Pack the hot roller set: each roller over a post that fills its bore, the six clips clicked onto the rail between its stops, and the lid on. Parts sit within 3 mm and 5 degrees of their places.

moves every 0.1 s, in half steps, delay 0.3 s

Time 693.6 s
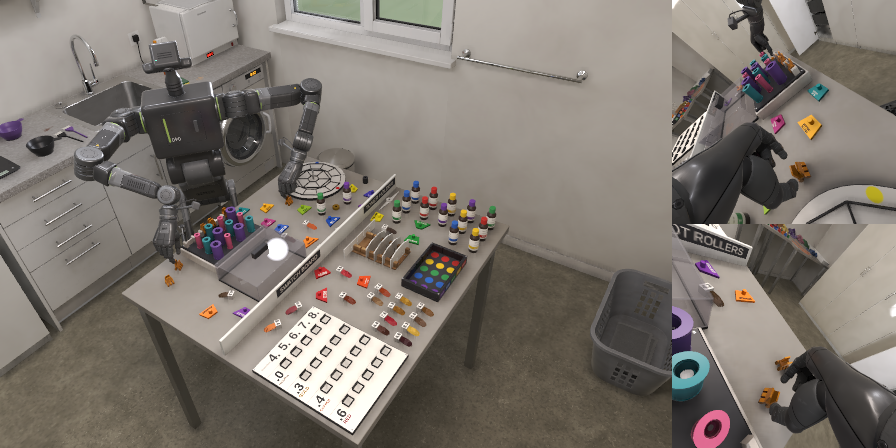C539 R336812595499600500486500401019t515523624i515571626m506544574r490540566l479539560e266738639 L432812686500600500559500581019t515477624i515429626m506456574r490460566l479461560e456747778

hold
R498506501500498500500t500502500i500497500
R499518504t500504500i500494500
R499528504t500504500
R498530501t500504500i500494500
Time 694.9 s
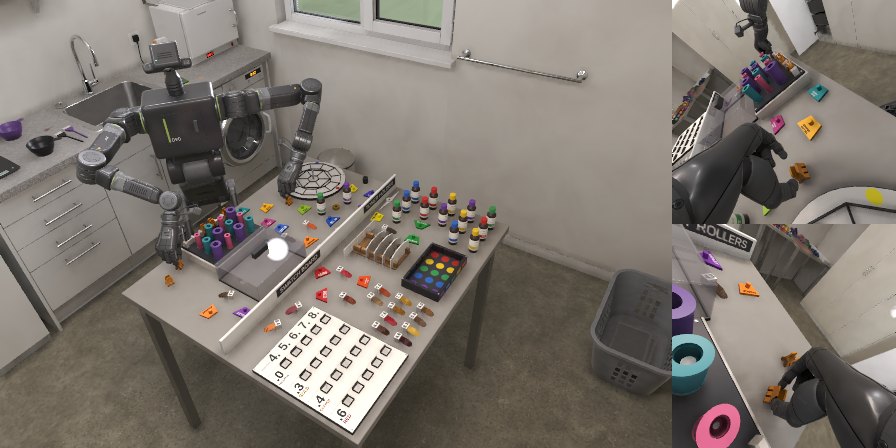C539 R336818595499600500487500401007t515529625i516559626m506544574r490540566l479539560e267741639 L431812686500600500559500581019t515477624i515429626m506456574r490460566l479461560e456746778

R498476501t501509498i501493498m500500497r500500497
R499452504t500506499i500495499m500500497r500500497l501500497
R505430514500506500500m500500497
R511422528500514500500m500500497r500500497
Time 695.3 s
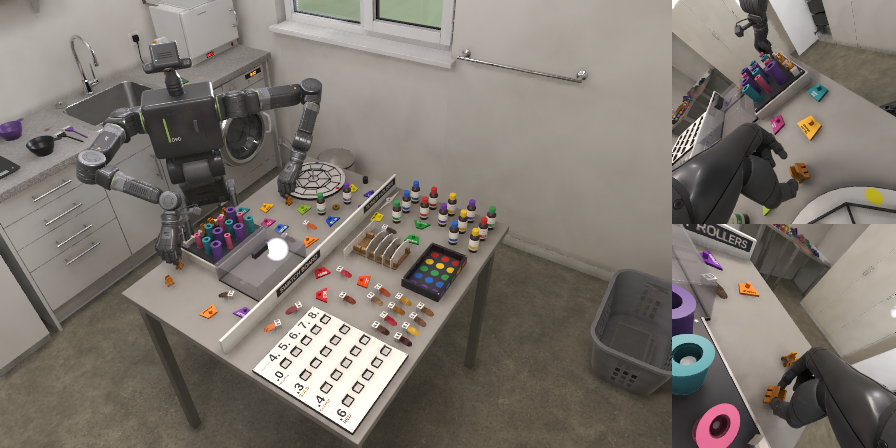C539 R336818595499600500487500401006t515530624i517557625m506544572r490540564l479539557e267741639 L431812686499600500559500581019t515477624i515429626m506456574r490460566l479461560e456746778

R521428545500522500500i501494498m500500497l500501498
R528446559500530500500t501508498i501492498m500500497r500501498
R530468566500534500500t501509497i501491497m500500497r500501498 L498498499
R532486568500534500500t501511497i501490497m500500497l500501499
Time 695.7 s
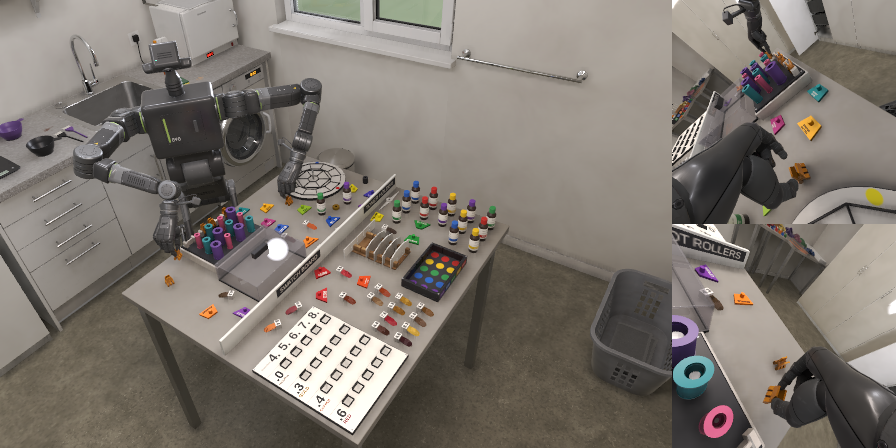C539 R338803599500600500481500402006t515530624i516558626m506544568r490540560l480539554e269733639 L431812686500600500559500581019t515477624i515429626m506456574r490460566l479461560e456746778

R532498568500534500500t501512497i502489496r499501498l500501499
R529508563502532501500t501513496i502487495m500501498l500501499
R525510554502528501500t501512497i502489496l500501499
R518510540500522500500t501507498i501494498r500501499l500501499
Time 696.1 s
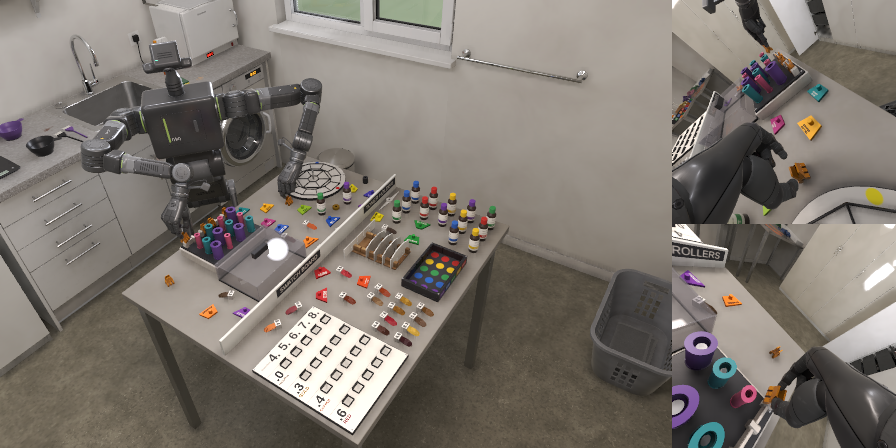C539 R344798611500600500461500408005t515530624i516557626m507544565r491541558l479540553e277731640 L431812686499600500559500581019t515477624i515429626m506456574r490460566l479461560e456746778

R508506523500512500500t501506498i501495498
Rm500499501r500501500l500500501
Rl500499501
Rm500499502r500500501
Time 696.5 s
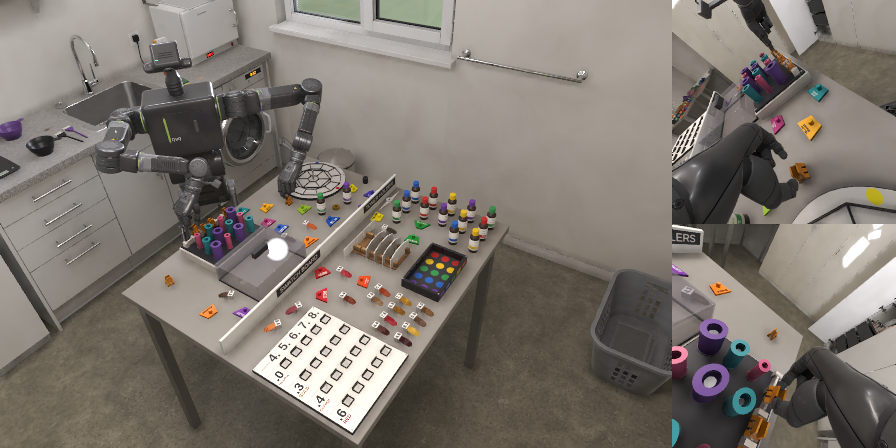C539 R350800623500600500442499418006t515531624i516558626m507545563r490542557l478542551e288733641 L431812686499600500559500581019t515477624i515429626m506456574r490460566l479461560e456746778

hold
R496500499
R492504498
R492512498
